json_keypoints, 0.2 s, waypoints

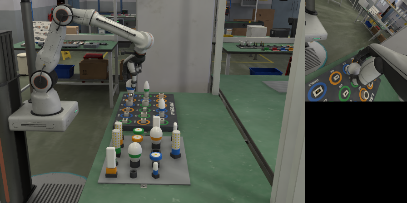R 505 131 169, 1 -1 -100, -47 88 -1, 47, tips 22 31 176, 34 100 178, 8 100 178, -15 61 80, -31 59 72. Base. Camera 678 -1632 662, -3 95 -32, 100 3 1
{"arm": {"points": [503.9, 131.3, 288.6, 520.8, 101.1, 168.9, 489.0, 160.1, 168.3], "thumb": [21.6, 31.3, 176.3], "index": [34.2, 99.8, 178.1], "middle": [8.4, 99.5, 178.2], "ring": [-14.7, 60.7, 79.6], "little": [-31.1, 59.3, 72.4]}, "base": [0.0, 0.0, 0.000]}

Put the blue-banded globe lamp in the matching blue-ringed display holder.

{"arm": {"points": [496.6, 159.1, 276.8, 512.0, 137.4, 156.9, 481.1, 179.6, 156.7], "thumb": [22.6, 44.9, 174.2], "index": [33.5, 93.3, 176.9], "middle": [8.1, 93.0, 176.5], "ring": [-14.3, 60.6, 79.0], "little": [-30.3, 59.3, 72.3]}, "base": [0.0, 0.1, 0.000]}
